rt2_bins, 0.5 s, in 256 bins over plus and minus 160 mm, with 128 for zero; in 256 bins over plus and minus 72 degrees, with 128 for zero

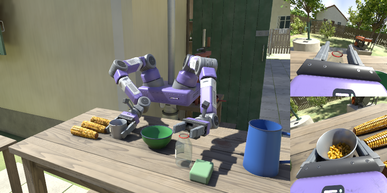R 667 -3 828, 93 -17 -34, -18 -98 0, 94. L 739 353 929, 97 -17 18, -17 -99 0, 56. Camera 1402 572 1252, -84 -47 -27, -48 88 -4

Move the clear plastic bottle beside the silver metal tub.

0 128 128 128 128 128 128 14 128 128 128 128 128 128 117
